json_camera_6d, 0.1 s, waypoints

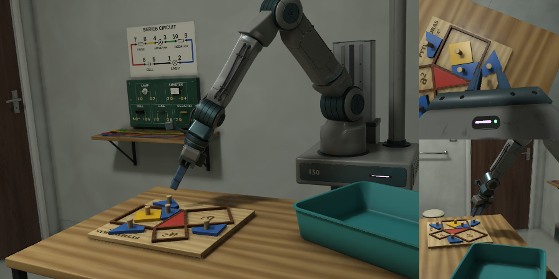R -98 125 1349, -44 88 17, 1 -18 98, 32. Base. Camera 443, -6 -98 -18
{"arm": {"position": [-0.098, 0.125, 1.349], "rotation": [-0.896, -0.439, -0.072, 0.009, -0.181, 0.983], "gripper": 0.032}, "base": [0.000, 0.000, 0.000]}

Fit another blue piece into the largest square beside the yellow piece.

{"arm": {"position": [-0.107, 0.141, 1.352], "rotation": [-0.896, -0.438, -0.075, 0.007, -0.183, 0.983], "gripper": 0.032}, "base": [0.000, 0.000, -0.001]}
